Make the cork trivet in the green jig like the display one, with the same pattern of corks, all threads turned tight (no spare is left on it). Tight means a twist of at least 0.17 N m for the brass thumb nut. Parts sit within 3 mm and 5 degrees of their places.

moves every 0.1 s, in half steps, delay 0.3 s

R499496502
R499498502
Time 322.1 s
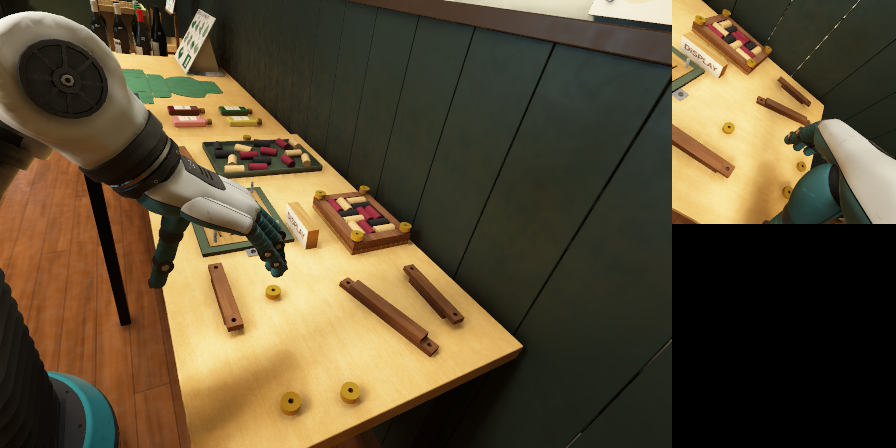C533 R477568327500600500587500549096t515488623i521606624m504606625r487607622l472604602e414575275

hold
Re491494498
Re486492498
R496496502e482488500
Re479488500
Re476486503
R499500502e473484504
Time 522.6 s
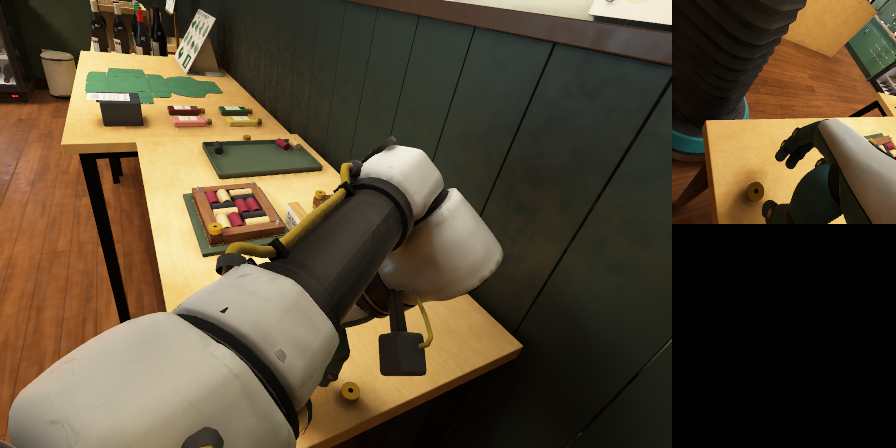C533 R503590313500600500403500526044t515518624i524576625m506576625r490540566l479539560e477529251

R497524500t500504500i500495500m500495500
R498512499t500504500i500495500m500495500
R498504499t500504500i500495500m500495500
Rt500504500i500495500m500495500
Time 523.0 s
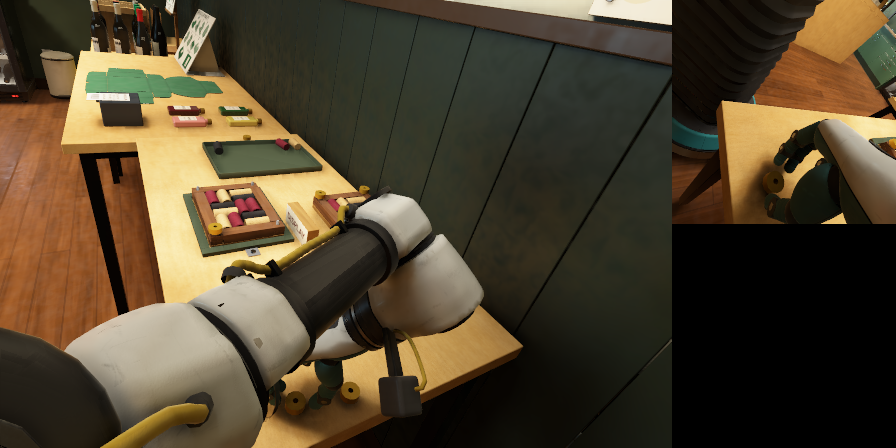C533 R503603312500600500402500519028t515525624i524568625m506568625r490540566l479539560e472533260

Rt500504500i500495500m500495500
Rt500501500i500499500m500499500
Rt500506498i499498499m500498499r500500499l500500499
R498494499t501511497i499496499m500497498r500500497l500500497
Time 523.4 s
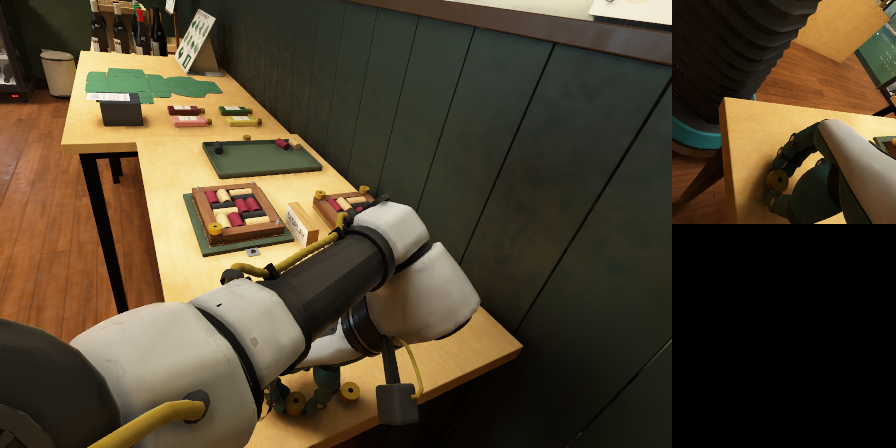C533 R504604312500600500402500519020t515528625i524563626m507563626r490540566l479539560e472534261

R496478499t501513496i499495498m499495497l501500497
R496456499t501511497i499494498r500500497
R496430499500502500500t500511497i499493498m500494498r500500497l501501497
R496418499500506500500
R493438499500510500500r500500497
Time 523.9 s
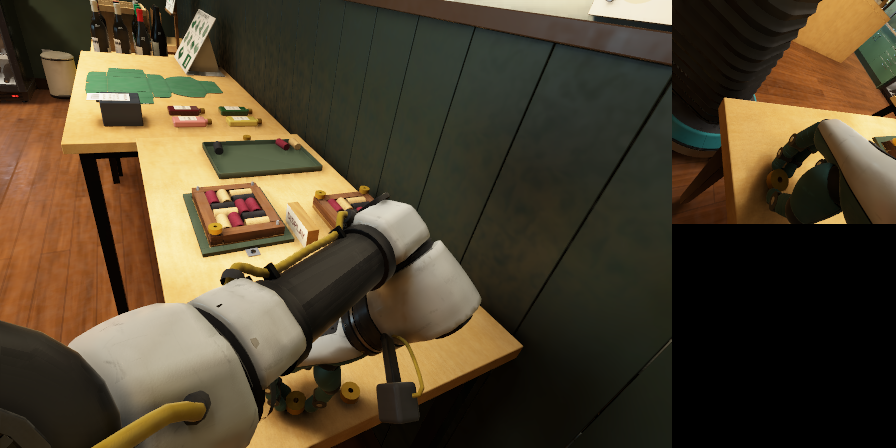C533 R503602312500600500402500519018t516530624i524563625m506563625r490540563l479539557e473533258

R492470501502510501500r500500497l500500498
hold
Rr500501497l500500498
R497498500
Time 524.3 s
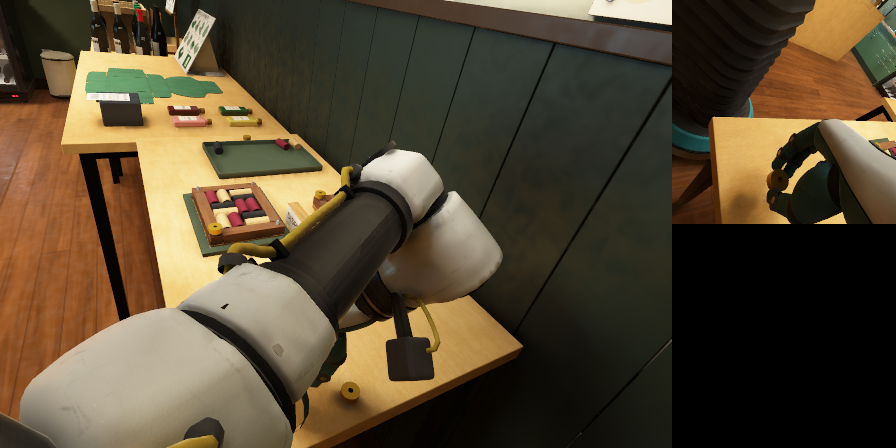C533 R503590312501600500403501524018t515530624i524563625m507563625r490540560l479540554e477529250

hold
Rr499501499l500501499
B501500503
B504501511
Rr500501499l500501499 B509502523
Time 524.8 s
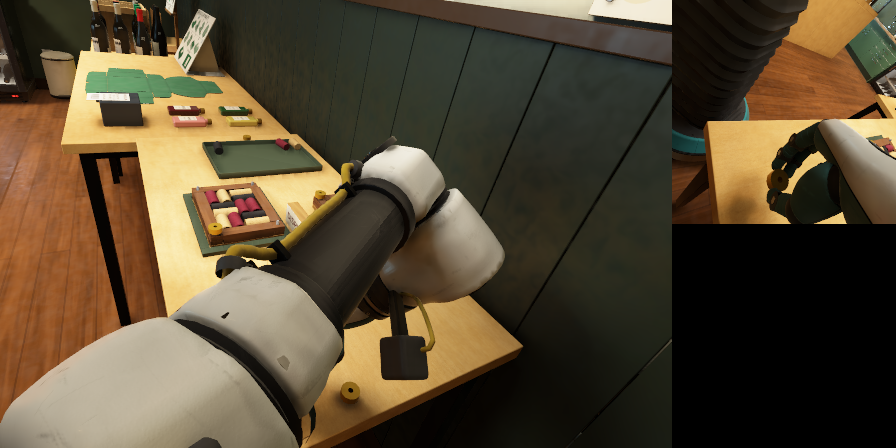C533 R502590312500600500403500525018t515530624i524563625m507563625r491541557l479540552e477528250

B515504536
B519505548
B523506557
B526507565
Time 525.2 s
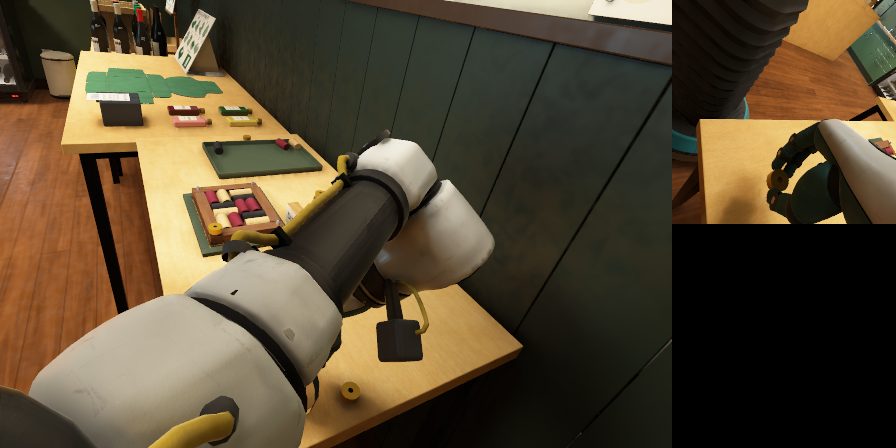C533 R501590320500600501402500521018t515530624i524563625m507563625r490542556l478541551e479529260

B528509572
R497496500498502499500 B529509575
B531509578
B531509578
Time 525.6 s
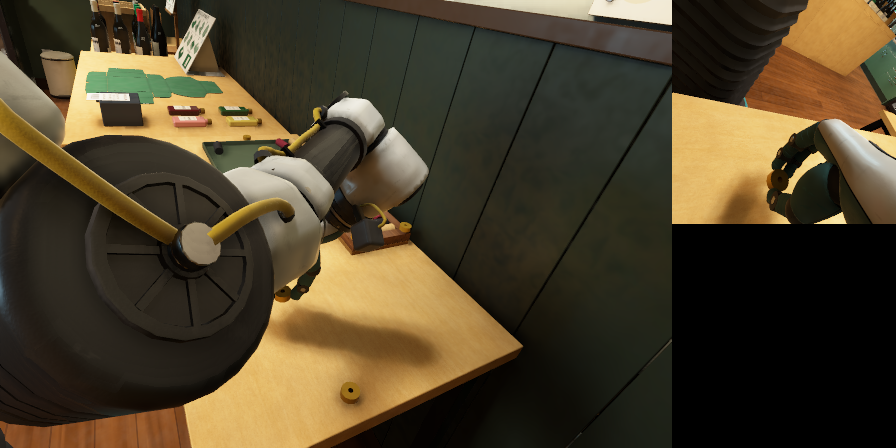C533 R492590352500600501400500503018t515530624i524563625m507563625r490542556l478542551e481529290

B530510576
B528509572
B525508566
B522506557
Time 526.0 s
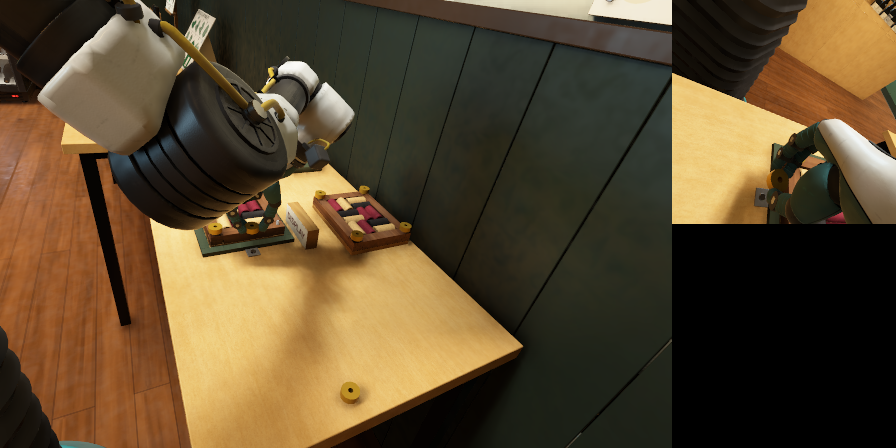C533 R474590386500600500401500484018t515530624i524563625m507563625r490542556l478542551e477529318

B519505548
B515504537
B509503524
R500496497 B504501512
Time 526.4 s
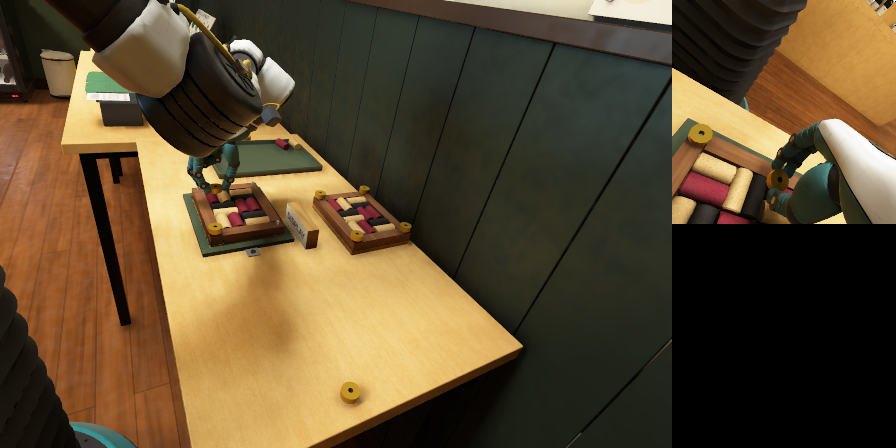C533 R450590415500600500407500464018t515530624i524563625m507563625r490542556l478542551e467528349

hold
hold
hold
hold
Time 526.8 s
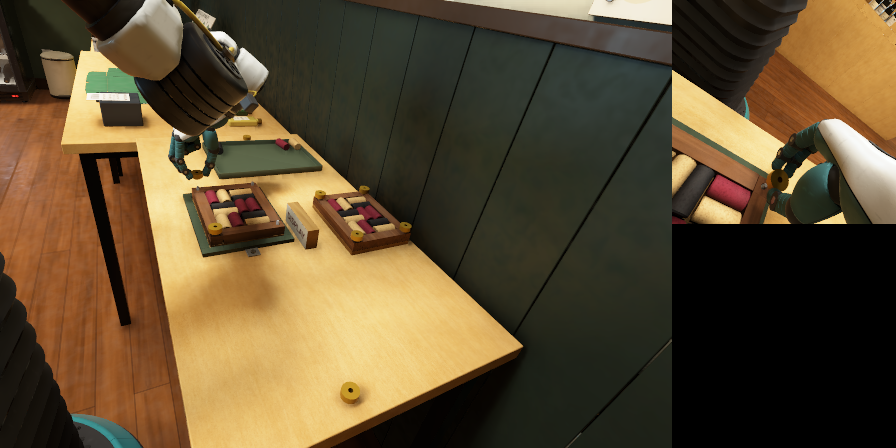C533 R439590425500600500410500457018t515530624i524563625m507563625r490542556l478542551e461528360

hold
hold
hold
hold
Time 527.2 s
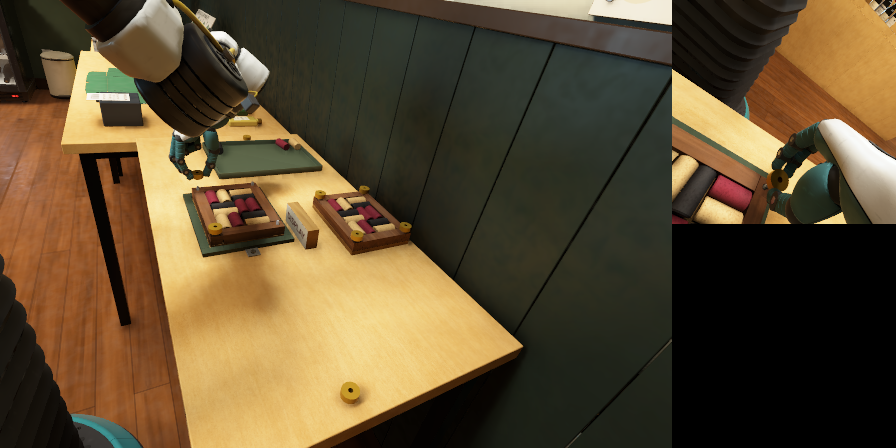C533 R440590424500600500410500457018t515530624i524563625m507563625r490542556l478542551e461528361

R498508499
R498518499
R497514500
hold
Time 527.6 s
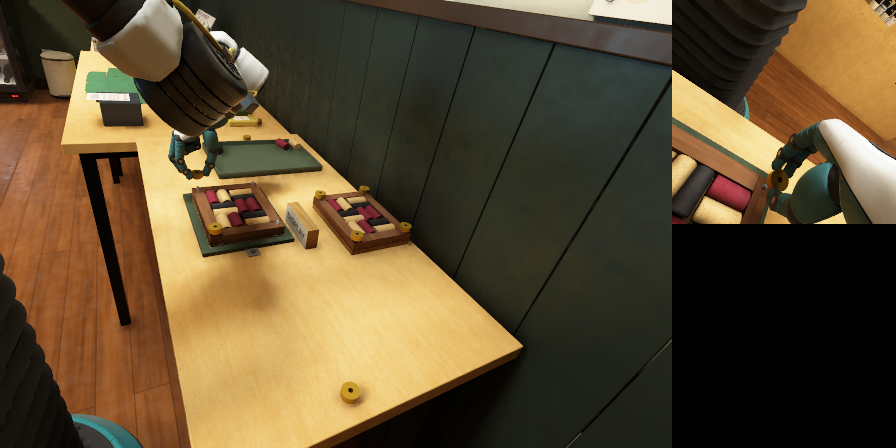C533 R440590425500600500410500457018t515530624i524563625m507563625r490542556l478542551e461529361

hold
R498498499
hold
hold
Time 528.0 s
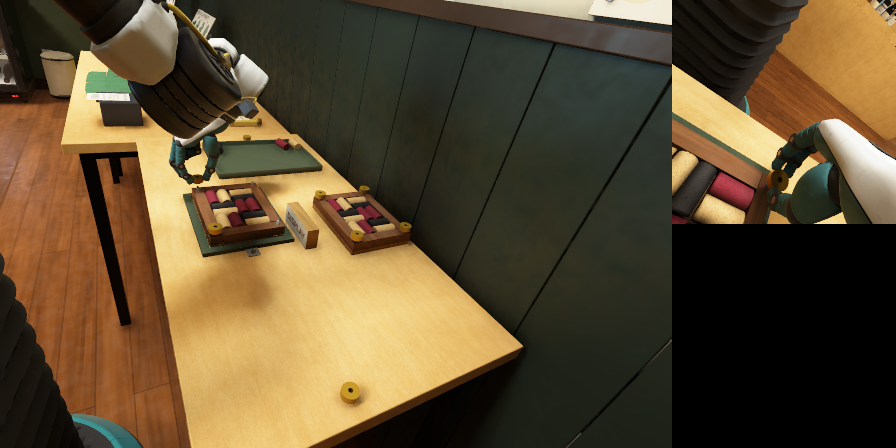C533 R440593425500600500410500457018t515530624i524563625m507563625r490542556l478542551e459530361

R498502499
R498508499
R498510499
R498506499
R498504499
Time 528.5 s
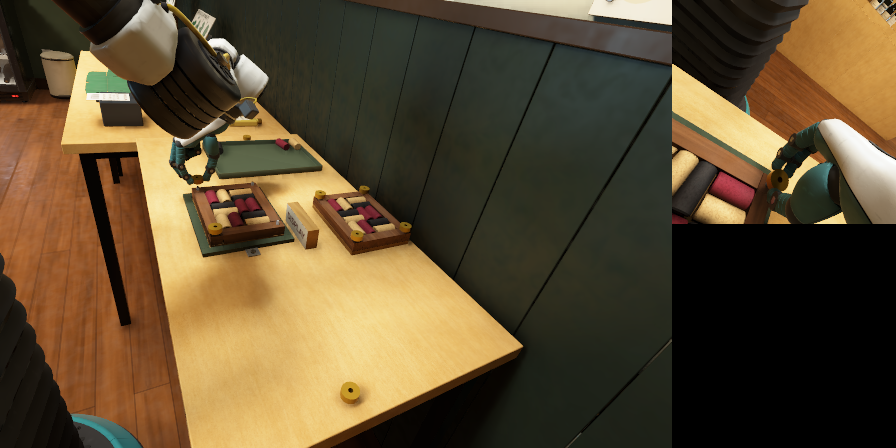C533 R440594425500600500410500457018t515530624i524563625m507563625r490542556l478542551e458530361

R498502499
R498502499
R498500499500506500500
R498500499500538500500
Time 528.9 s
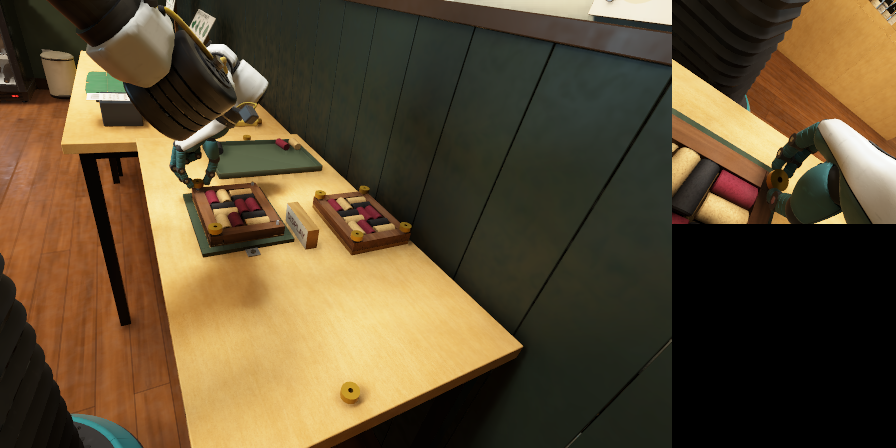C533 R440596425500600500410500457018t515530624i524563625m507563625r490542556l478542551e457531361

R498498499500574500500
R500498497500596500500t502511497r500501500
R500498497502602501500
R498498499503598500500
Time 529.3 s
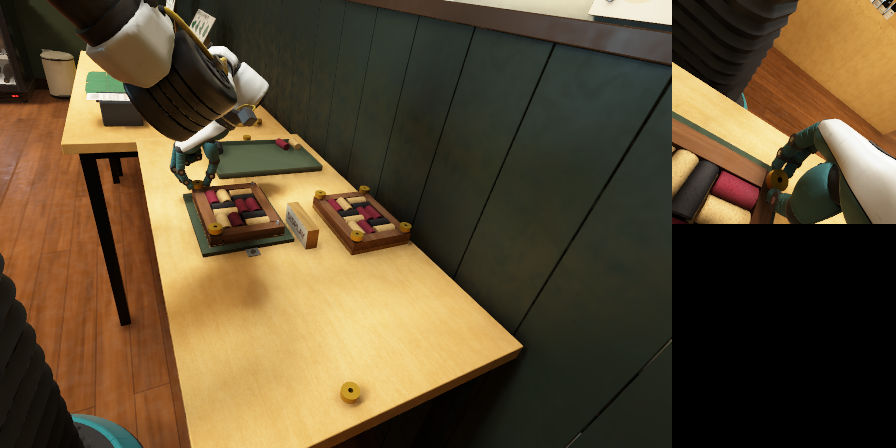C533 R440596425500600500406500465018t515530624i524563625m507562625r490542556l478542551e459530360

R498500499501592498500
R498500499500584500500
R498500499502580501500
R498498499503574500500
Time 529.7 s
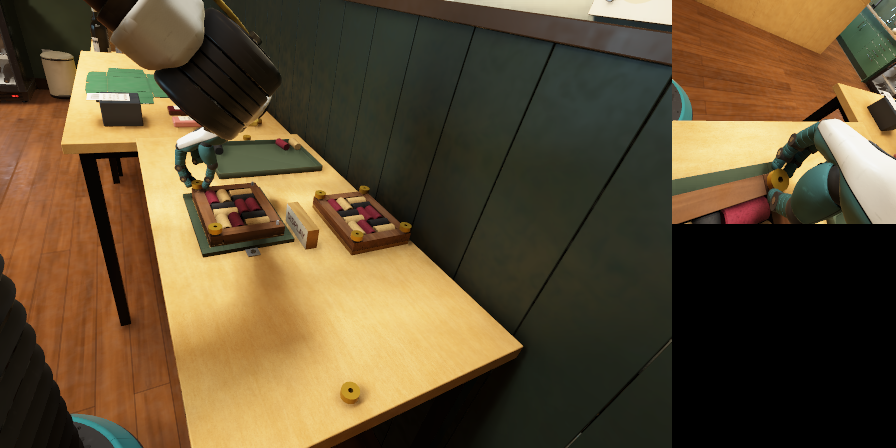C533 R440596425501600500407501537018t514530624i524563625m507563625r490543556l478542551e476521343

R497498500503550500500
hold
hold
Rt504511497m499494498
